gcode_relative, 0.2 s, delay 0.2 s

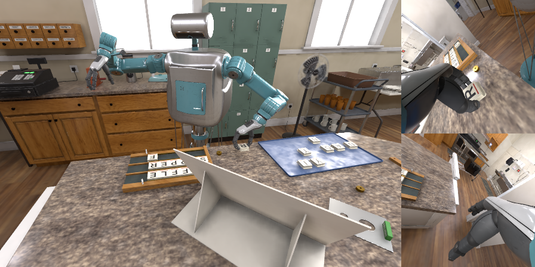R 421 -342 314, 0 0 -100, 100 0 0, 96, tips 15 -12 123, 21 106 124, 4 106 125. L 290 369 59, 4 1 -100, -60 80 -1, 39, tips 15 -19 124, 21 -73 125, 4 -74 125. Base. Camera 1064 506 542, -80 -37 -48, -42 91 -1

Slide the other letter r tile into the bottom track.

T2 G91 G1 X31.8 Y-42.5 Z0.2 A0.0 B0.0 C-0.5 S24.5
